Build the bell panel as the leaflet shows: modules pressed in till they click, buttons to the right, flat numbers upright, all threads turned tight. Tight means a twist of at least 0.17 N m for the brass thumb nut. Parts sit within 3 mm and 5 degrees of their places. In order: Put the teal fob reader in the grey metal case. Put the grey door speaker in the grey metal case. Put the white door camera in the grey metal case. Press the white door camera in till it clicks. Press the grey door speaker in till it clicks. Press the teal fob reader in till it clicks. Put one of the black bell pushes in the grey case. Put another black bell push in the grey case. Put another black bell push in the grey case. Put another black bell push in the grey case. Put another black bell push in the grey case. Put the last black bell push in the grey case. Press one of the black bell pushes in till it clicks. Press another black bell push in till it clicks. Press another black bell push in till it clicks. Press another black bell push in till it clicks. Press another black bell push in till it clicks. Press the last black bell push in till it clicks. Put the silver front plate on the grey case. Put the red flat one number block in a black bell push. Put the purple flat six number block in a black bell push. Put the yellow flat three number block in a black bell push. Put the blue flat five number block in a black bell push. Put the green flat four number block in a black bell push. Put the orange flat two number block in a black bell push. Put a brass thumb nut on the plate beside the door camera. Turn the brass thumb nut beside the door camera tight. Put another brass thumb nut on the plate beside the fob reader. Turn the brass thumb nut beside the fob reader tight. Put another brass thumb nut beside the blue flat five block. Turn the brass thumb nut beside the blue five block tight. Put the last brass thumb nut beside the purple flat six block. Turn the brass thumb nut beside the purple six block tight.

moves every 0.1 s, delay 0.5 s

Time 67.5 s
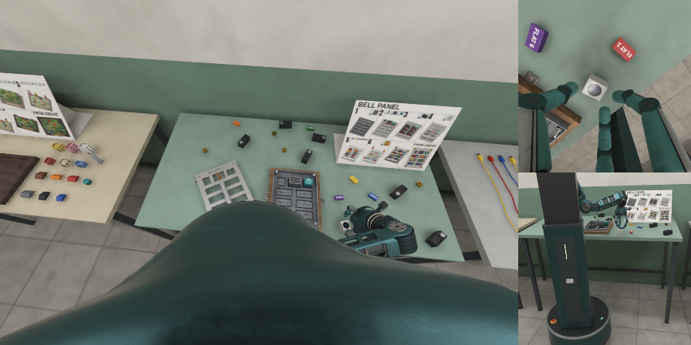C562 R590689288500600500515500401043t500446653i518510654m488507652e529642254 E493562

R500515499
R500511501
R499508502
R499504502
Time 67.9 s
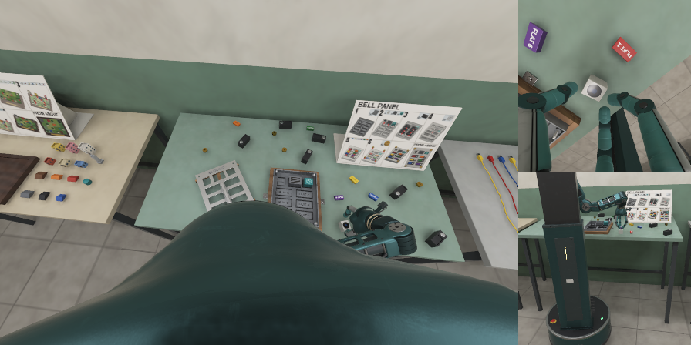C562 R590691287500600500515500401038t500446652i512507652m488507652e529642254 E493562

hold
hold
R500500500
hold
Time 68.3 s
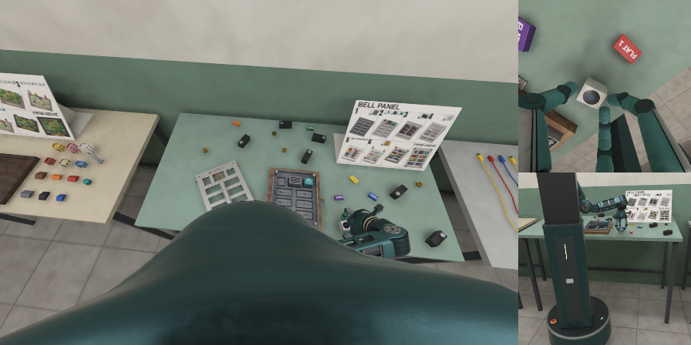C562 R590696287500600500516500401038t500446652i512507652m488507652e529642254 E493562

hold
hold
Rt500510500
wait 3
Rt500503500
Rt500504500i500500501m501500501
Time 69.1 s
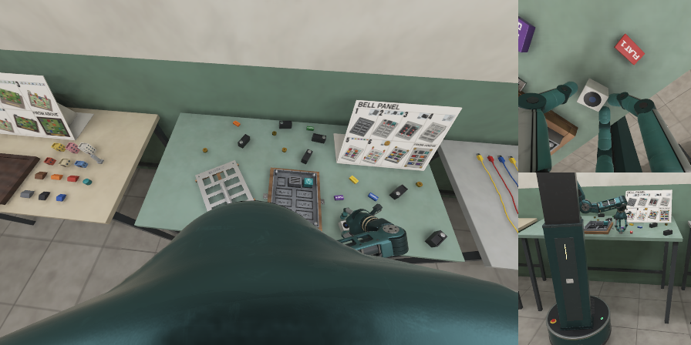C562 R590697288500600500516500401038t500446652i512507652m488507652e529642254 E493562

Rt500505500
Rt500505499m502499501
Rt500505499m502499500
Rt500505498i499499499m502499499
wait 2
R500490500
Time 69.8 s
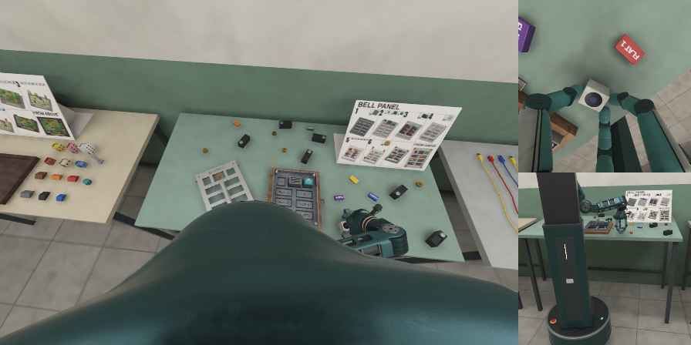C562 R590697288500600500516500401032t500455653i512507653m487507653e529642254 E493562

R499478501
R498463502500502500500
R492455503500505500500
R474462509500510500500
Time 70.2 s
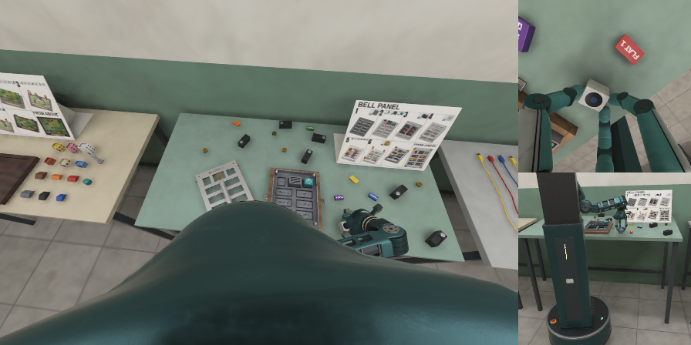C562 R590697288500600500516500401032t500456652i512507653m488507653e529642254 E493562

R455477515500516501500
R443491519499519501500
R440499521500520501500
R441503520500519500500
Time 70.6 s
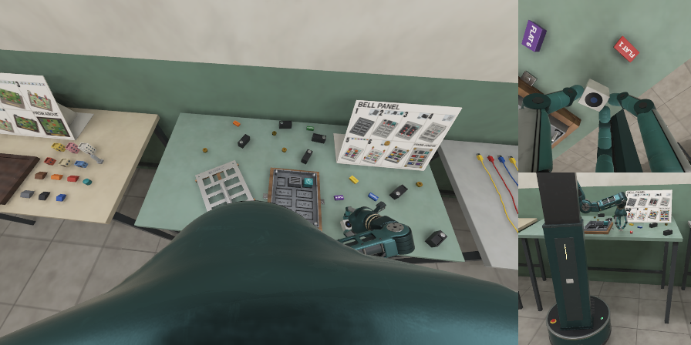C562 R589689288500600500515500401032t500456652i512507653m488507653e529642254 E493562

R445504518500517500500
R457503515500512500500
R470502510501507500500
R485501506
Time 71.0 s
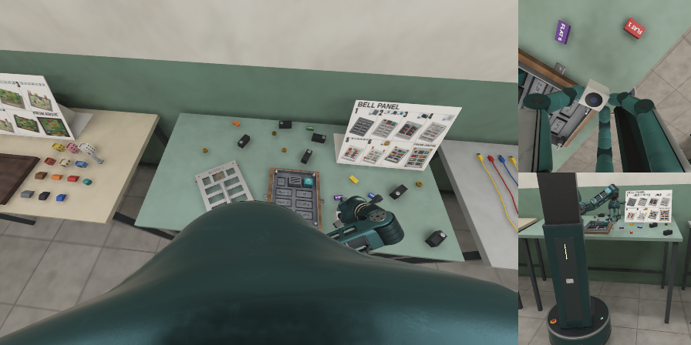C562 R574678293500600500495500400032t500456652i512507653m488507653e516646254 E493562

R495501502501501501500
hold
hold
B501500501
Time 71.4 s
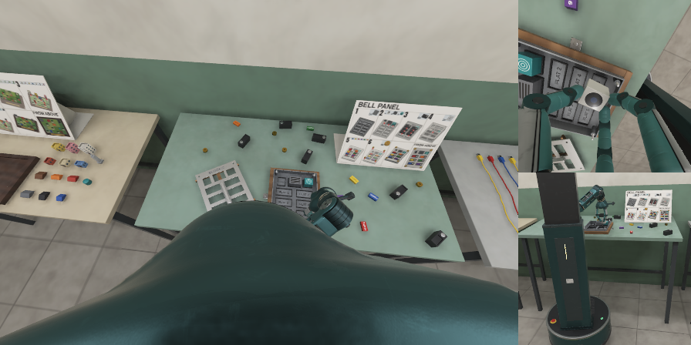C562 R552679301500600499472499404032t500456652i512507653m488507653e500648247 E493562

B509500509
B524500523
B540501539
R498501506 B550502550
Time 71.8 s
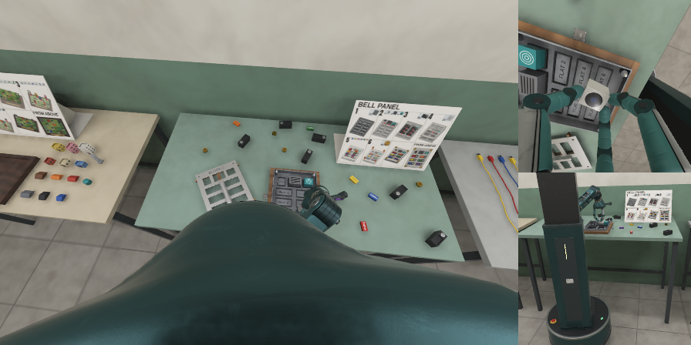C562 R548679302500600500469500405032t500456652i512507653m488507653e497648246 E493562

B553503553
R498501503 B549502547
B538501534
B521501519
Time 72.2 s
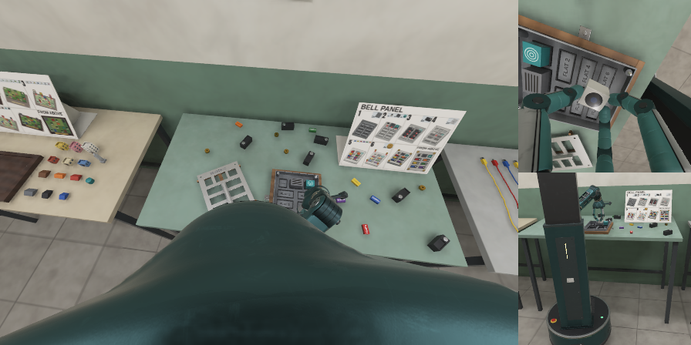C562 R548679304500600501469501405032t500456652i512507653m488507653e497648248 E493562

hold
R502498495
hold
R501500500
